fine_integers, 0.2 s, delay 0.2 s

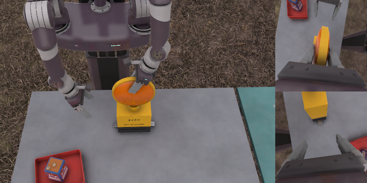R 320 -57 172, 1 43 -90, 100 1 1, 94. L 318 140 314, 1 -44 -90, -100 0 -1, 44. Base. Camera 1067 138 1266, -60 2 -80, 2 100 0
31988,-5707,17166,-19685,-19889,-4536,9392,31843,13953,31397,19721,-19689,4650,4359,0,0,0

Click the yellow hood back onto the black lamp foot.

31987,-5697,17169,-19684,-19887,-4533,9400,31787,14008,28735,19719,-19677,4615,3383,3,0,0
